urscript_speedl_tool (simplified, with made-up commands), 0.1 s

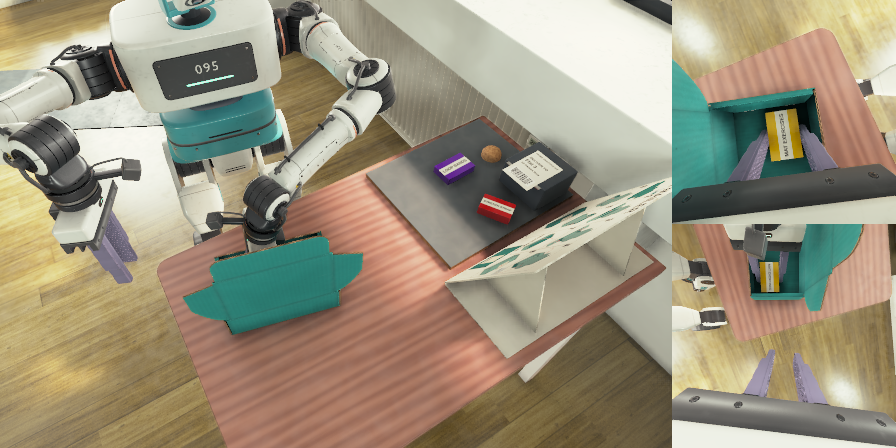R -375 657 409, 3 100 -9, 11 -9 -99, 34. L -197 843 483, -25 97 -7, -28 0 96, 55. Base. Camera 1608, -2 80 60, 100 3 0

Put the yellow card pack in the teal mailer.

right: speedl(in_tool([0.000, 0.000, 0.000, 0.00, 0.00, 0.00]), a=5)
right: rq_move(188)
left: speedl(in_tool([0.000, 0.000, 0.000, 0.00, 0.00, 0.00]), a=5)
left: rq_move(115)
set_base([0.000, 0.000, 0.00])
